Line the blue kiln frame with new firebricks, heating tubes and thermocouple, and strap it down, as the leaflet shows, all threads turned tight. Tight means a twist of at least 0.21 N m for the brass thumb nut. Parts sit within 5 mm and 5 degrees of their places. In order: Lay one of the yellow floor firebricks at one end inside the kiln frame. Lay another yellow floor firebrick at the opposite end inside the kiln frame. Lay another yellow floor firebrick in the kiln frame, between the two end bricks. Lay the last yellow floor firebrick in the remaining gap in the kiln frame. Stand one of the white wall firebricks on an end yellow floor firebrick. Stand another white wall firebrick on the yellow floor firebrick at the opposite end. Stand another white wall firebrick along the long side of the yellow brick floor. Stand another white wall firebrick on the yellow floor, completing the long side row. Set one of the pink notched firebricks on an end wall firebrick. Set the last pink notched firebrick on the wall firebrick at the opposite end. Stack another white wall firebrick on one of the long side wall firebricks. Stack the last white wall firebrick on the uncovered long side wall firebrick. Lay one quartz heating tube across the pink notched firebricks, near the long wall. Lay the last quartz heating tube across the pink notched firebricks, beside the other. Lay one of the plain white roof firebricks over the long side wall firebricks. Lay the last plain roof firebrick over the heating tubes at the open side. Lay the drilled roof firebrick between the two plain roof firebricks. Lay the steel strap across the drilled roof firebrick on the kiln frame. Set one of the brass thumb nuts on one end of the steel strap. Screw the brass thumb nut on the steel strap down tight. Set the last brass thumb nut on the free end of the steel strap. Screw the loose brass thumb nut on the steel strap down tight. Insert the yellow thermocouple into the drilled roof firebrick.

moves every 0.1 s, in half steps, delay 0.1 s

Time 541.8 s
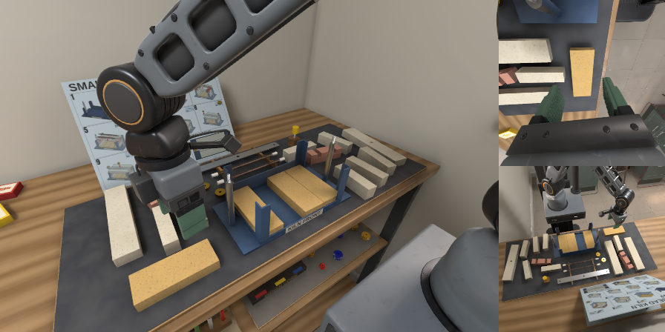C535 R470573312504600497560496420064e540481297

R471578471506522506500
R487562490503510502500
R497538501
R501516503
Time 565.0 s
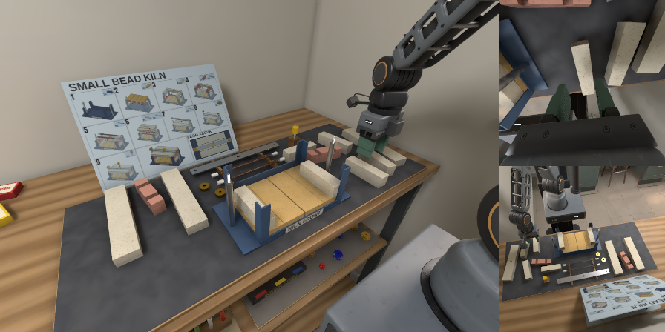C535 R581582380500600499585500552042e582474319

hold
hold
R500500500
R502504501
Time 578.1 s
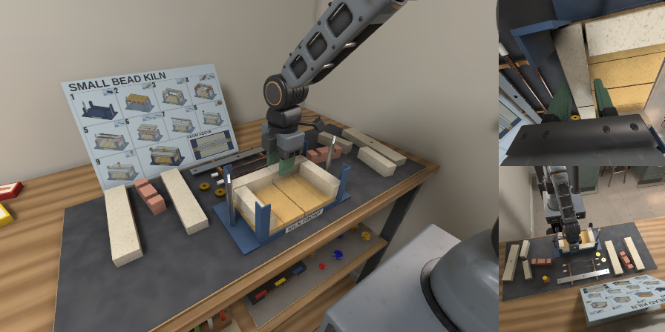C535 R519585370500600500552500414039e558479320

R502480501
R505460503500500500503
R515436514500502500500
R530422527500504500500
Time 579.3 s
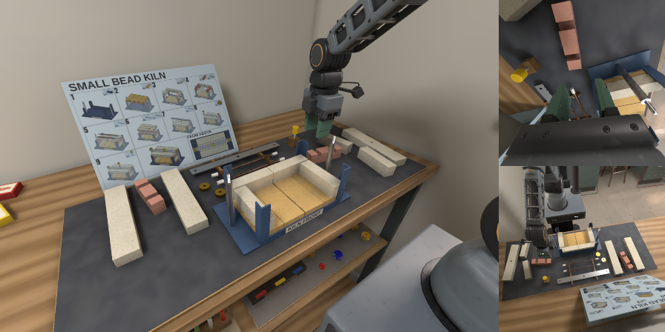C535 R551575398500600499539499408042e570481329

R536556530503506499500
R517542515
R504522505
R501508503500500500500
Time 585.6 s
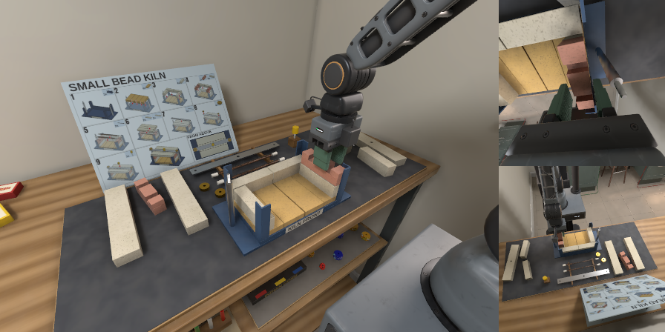C535 R545573360501600500585499552037e575469302

R416478497500496500500
R395484497498494499500
R385490495497494501500
R383492494499496502500
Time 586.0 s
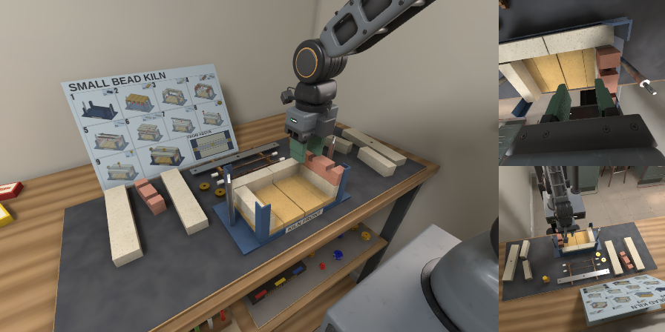C535 R526568360501600500583499555042e567471306

R383494494502496501500
R382498496502494501500
R382502496499494502500
R382504496499494502500
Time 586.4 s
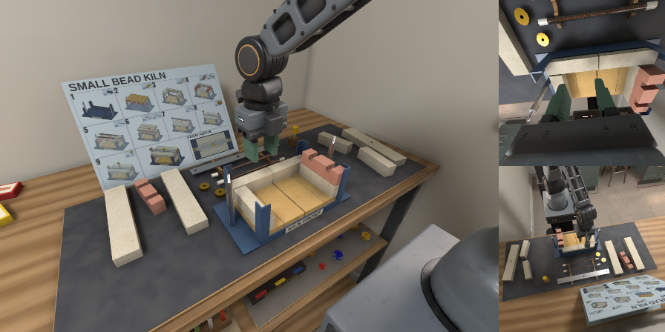C535 R500567359501600500581499558042e554477311

R382508496499494502500
R382510496499494502500
R382514496500494500500
R383518494502494501500
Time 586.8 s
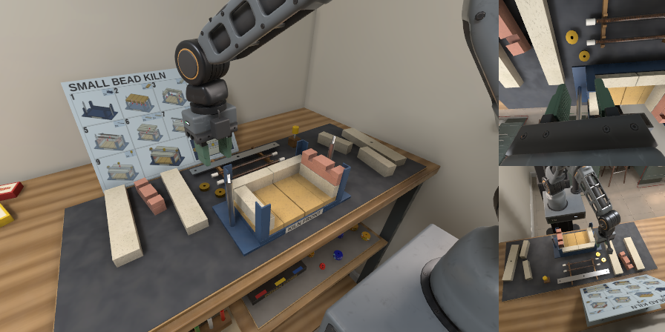C535 R474569358501600500579499562042e537488316

R383526494501494503500
R386532496499494502500
R397544498499494502500
R413554498
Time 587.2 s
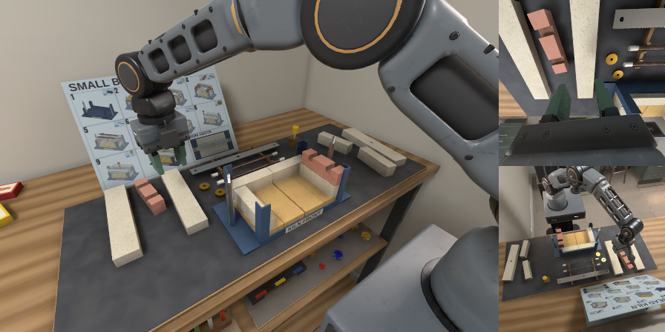C535 R449574357501600500576499565042e520509319

R444552500502496501500
R474542501
R493522500499500502500
R497508501
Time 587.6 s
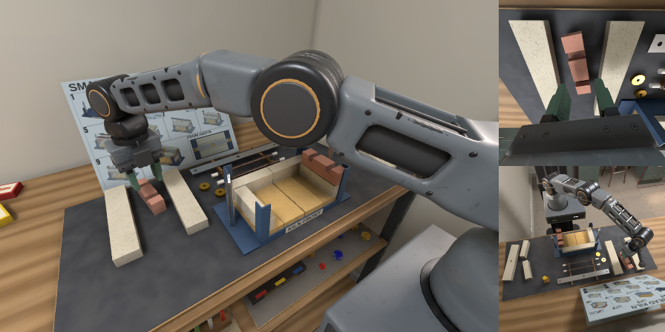C535 R439584356501600500574499567042e514523320

hold
hold
R501516503
R499532502
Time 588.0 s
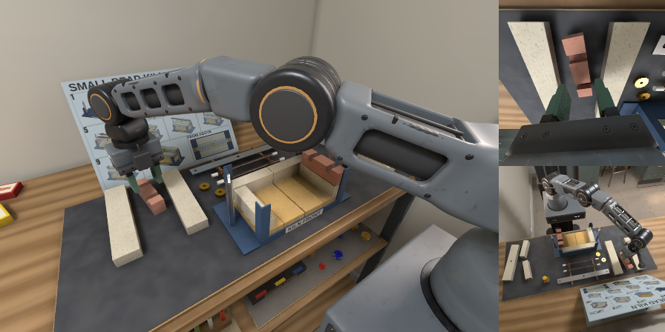C535 R439585356500600500574500567042e514524320

R499538502
R500536500
R500526500
R500516500502500501473
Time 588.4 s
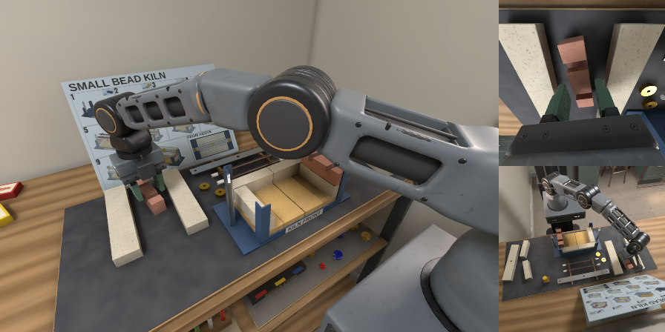C535 R439593356501600500574500567042e513528320

R500506500
hold
hold
hold
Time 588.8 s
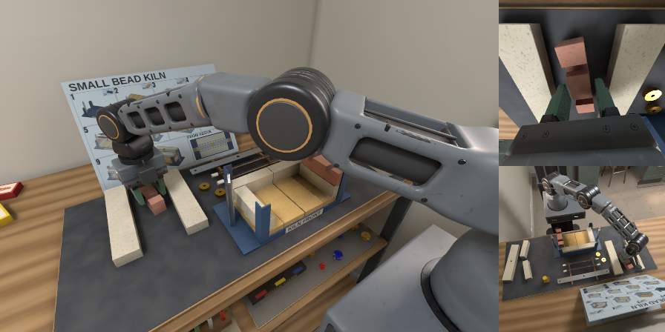C535 R439594356500600500574500567036e513527320

hold
hold
hold
R500498500
R500480500
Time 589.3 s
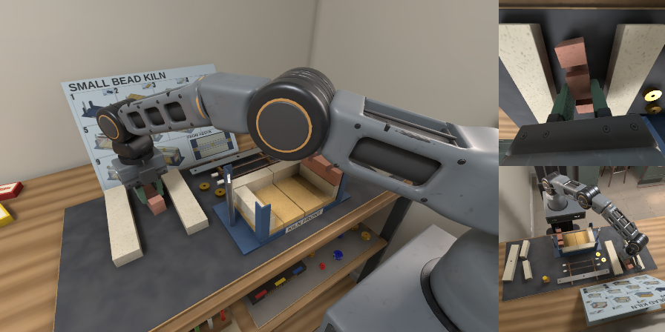C535 R439594356500600500574500567029e513527320

R503458499
R517428494
R536410491500502500500
R555402486498506499500
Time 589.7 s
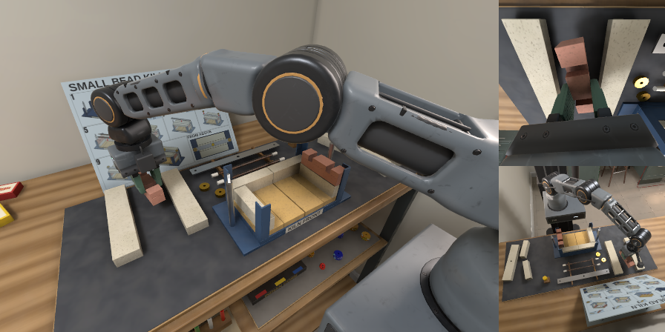C535 R442580355500600501575500566029e517515319

R567408481499506497500
R576414477501506498500
R584420475500508500500
R590426474498508499500
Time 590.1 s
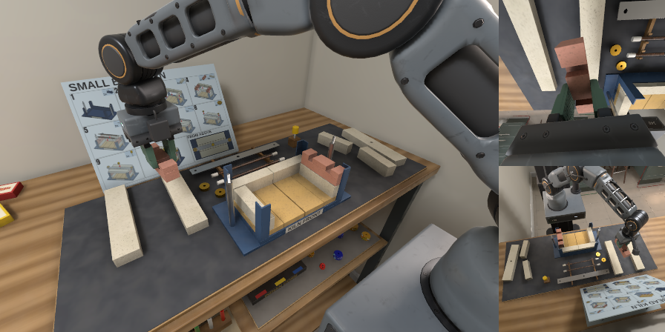C535 R458561350500600501578500562029e532492313

R592434473498508499500
R598444472499508497500
R603454470499508497500
R606474469498508499500
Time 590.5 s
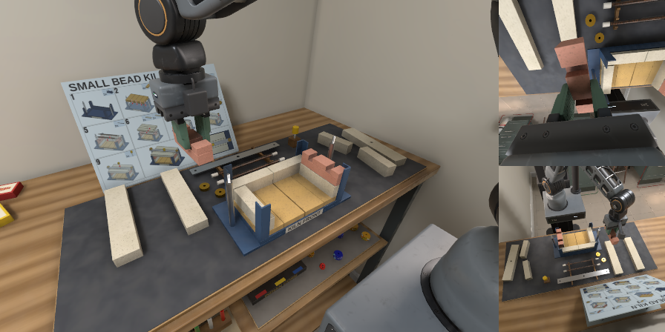C535 R479549344500600500582500558029e551476305

R607498468498510499500
R595534472501508498500
R576566477501506498500
R549588484
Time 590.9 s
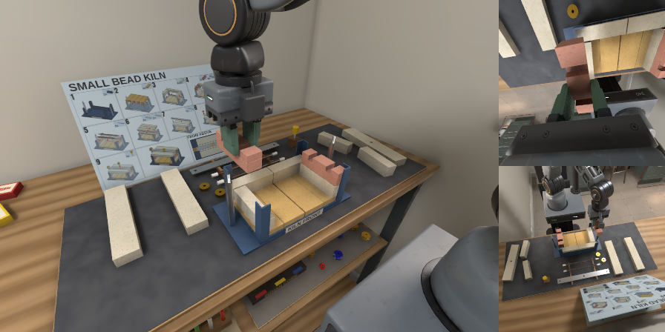C535 R500555338500600500585499553029e566470298

R526592492498502499500
R511576497
R503550499
R500524500
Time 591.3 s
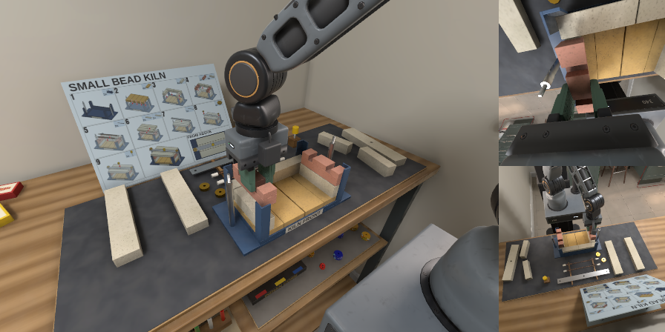C535 R503571337501600499585499552029e561472301

hold
hold
hold
hold
R499508497502500501500
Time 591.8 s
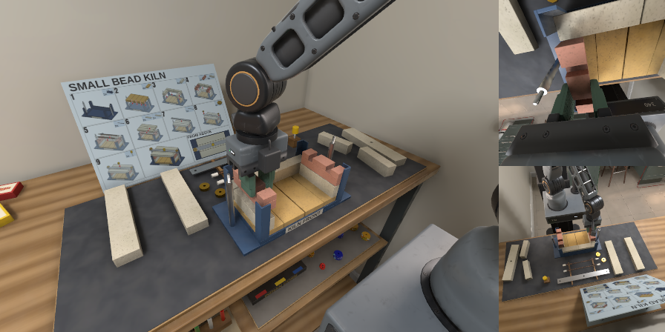C535 R503572337501600499585500552029e561472301

R499516495
R498518492
R500514493
R499510495
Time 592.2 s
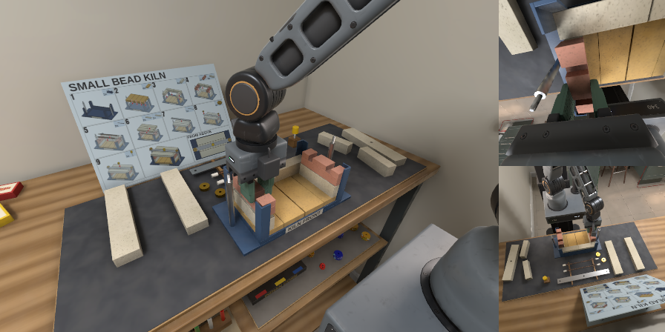C535 R503576335500600500585499552029e559472301

R499506497
R498504499
hold
hold
R500500500500500500510
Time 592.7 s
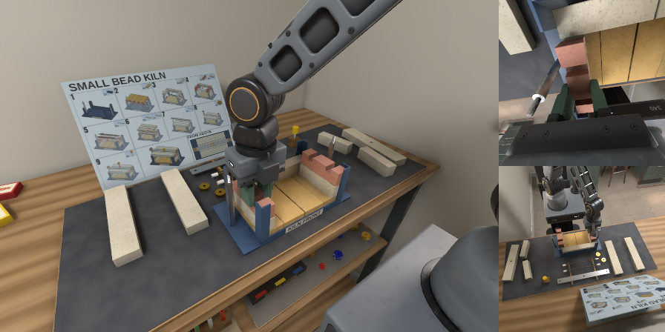C535 R503577335500600500585500552029e559473302

R500500500500502500508
hold
hold
hold
hold
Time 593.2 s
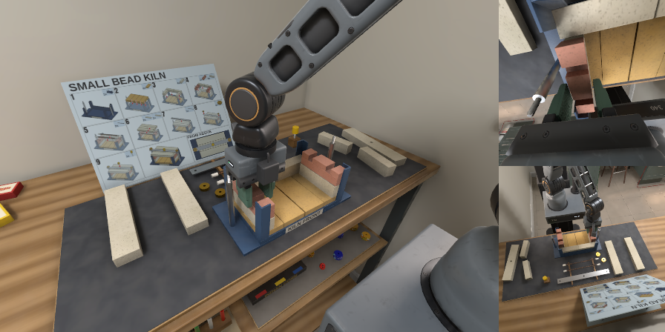C535 R503577335500600500586500551037e559473302

R502496501
R505478503
R512454507500500500505
R535434520499502502500
R558424536500504500500
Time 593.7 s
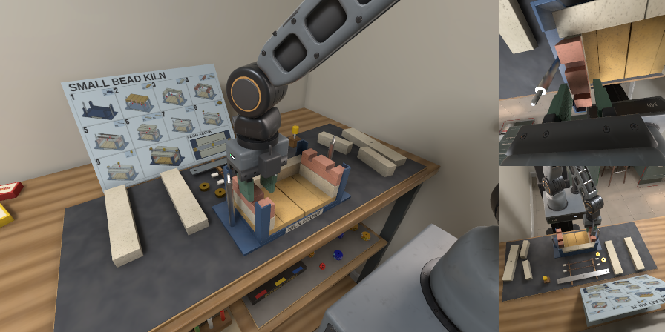C535 R505570336500600500586500551037e565470299

R579432551500504500500
R593448559500506500500
R602466564499508497500
R605478566499508497500
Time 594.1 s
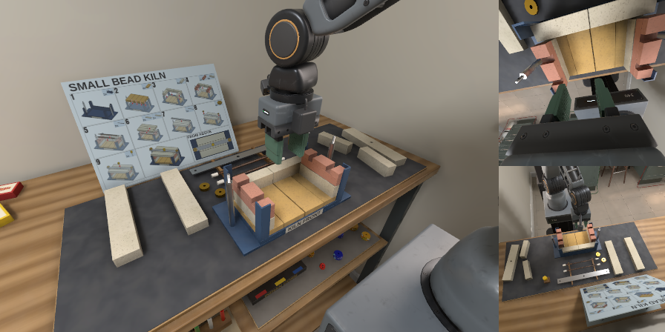C535 R522557347499600500588501548042e577468294

R607488567501506498500
R607496567501506498500
R607504567501508498500
R606510569501508498500
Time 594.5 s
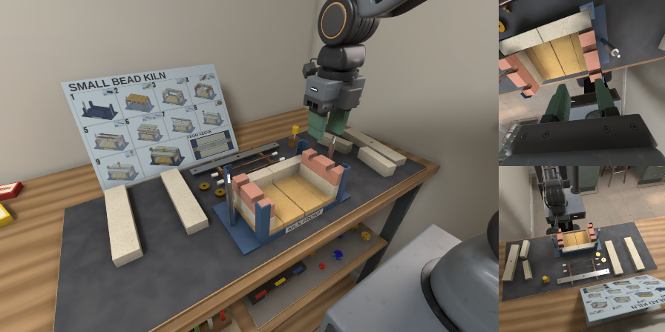C535 R545554361500600499590501543042e580468294

R606516569501508498500
R607524567501508498500
R605532566501508498500
R602540564499506497500
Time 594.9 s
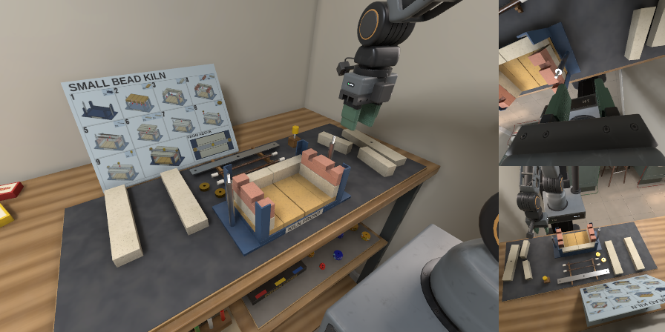C535 R568558375499600499593501537042e580469303

R597552564499506497500
R591564558501506498500
R578580548501506498500
R561586538501504498500
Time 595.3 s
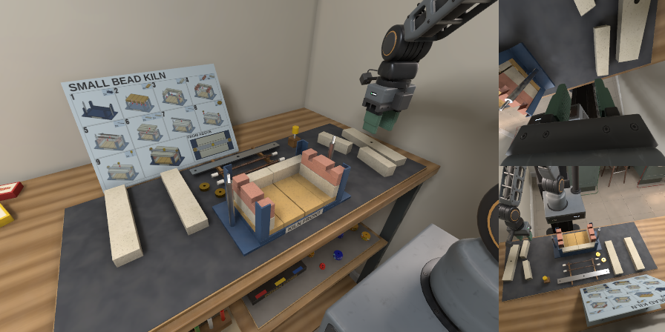C535 R588570388500600499594501533042e585475320

R537576524
R517556510501502498500
R505530503
hold
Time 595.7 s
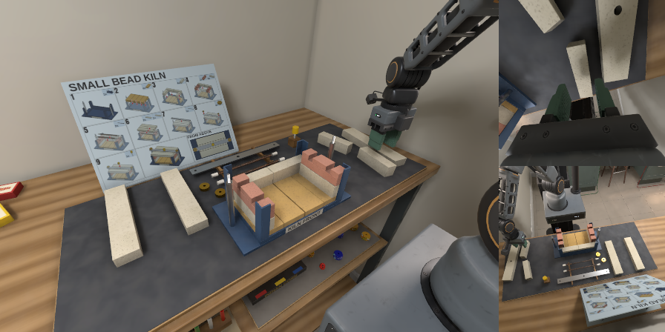C535 R595584392500600499595500531042e587479329

hold
hold
R500516500502500501500
R499530502
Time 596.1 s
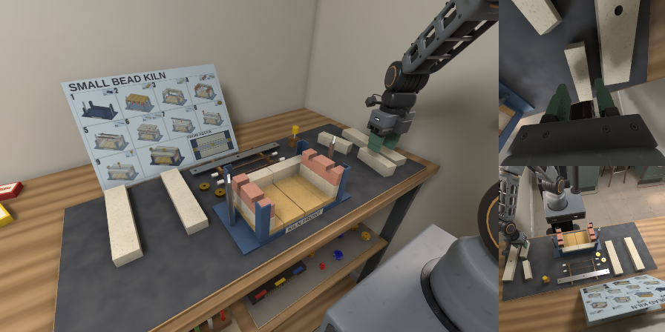C535 R595586392500600500595500531042e587480329

R500538500
R500536500
R500526500
R500516500500500500473
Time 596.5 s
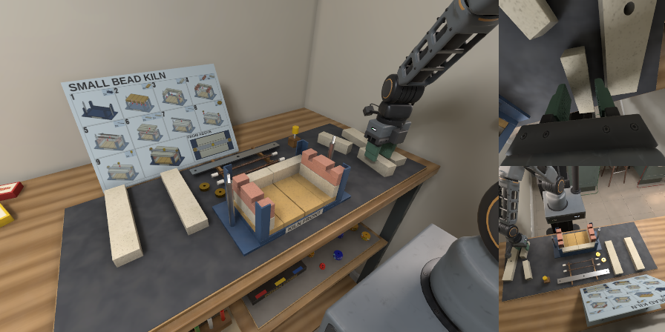C535 R595593392500600500595500531042e588483334

hold
R500502500
hold
hold
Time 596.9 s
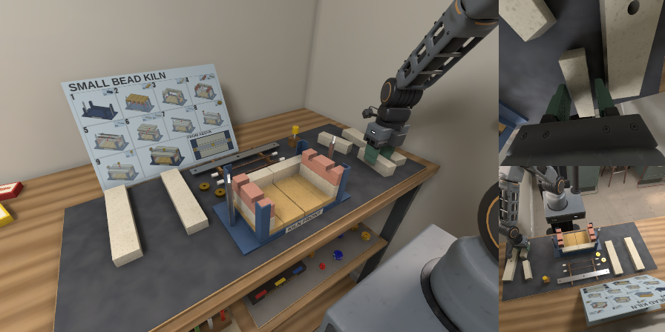C535 R595594392500600500595500531032e588483334

hold
hold
hold
R500496500
R500478500
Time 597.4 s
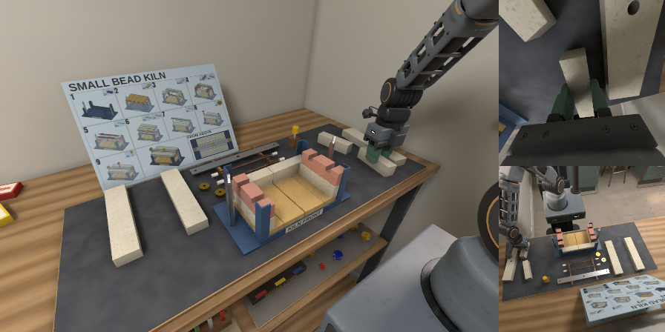C535 R595594392500600500595500531029e588483334

R500454500
R497422498
R490398497500504500500
R472392493500516500500
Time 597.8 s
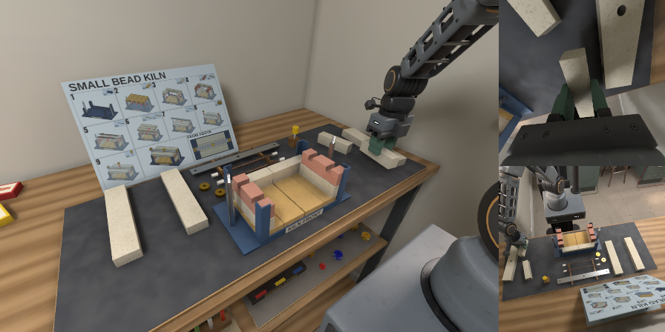C535 R595581392500600500595500531029e586477325

R450398487498528499500
R428414481498540499500
R413432474499548502500
R403450471499552502500
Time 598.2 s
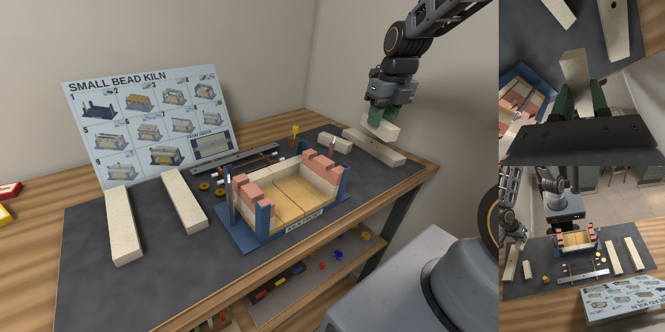C535 R582561389501600500600499507029e582472313

R400462469500556500500
R395474469500558500500
R393482470499558502500
R394492471499558502500
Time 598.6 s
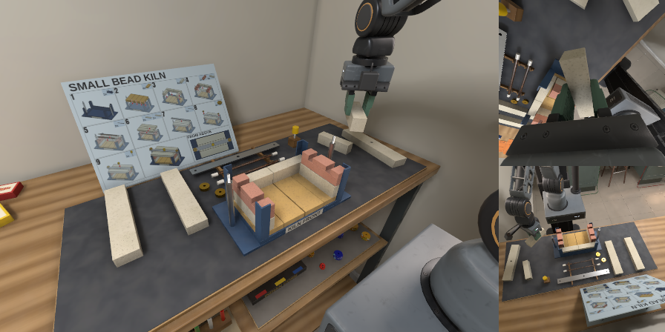C535 R560553382501600500594499466029e577470306

R393498470501558503500
R391508469501560503500
R397518470499558502500
R412532476500548500500
